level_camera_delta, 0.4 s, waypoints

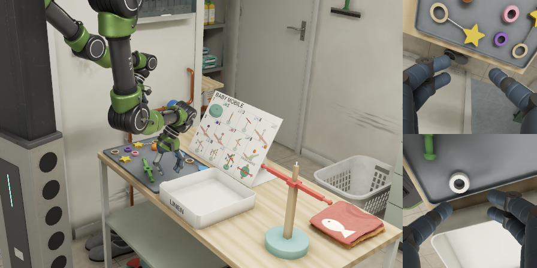R -93 883 1659, 5 100 2, 89 -6 45, 41, tips 0 -30 146, 12 29 147, -12 28 146. L -268 799 2040, 0 100 0, -60 0 -80, 45, tips 0 32 145, 12 -30 146, -12 -30 146. Base. Camera 964, 1 40 92, 100 -3 0

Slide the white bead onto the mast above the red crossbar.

R482542502497469506501t500500500i500500500m500500500 L500500500500500500501t500500500i500500500m500500500 B500500500
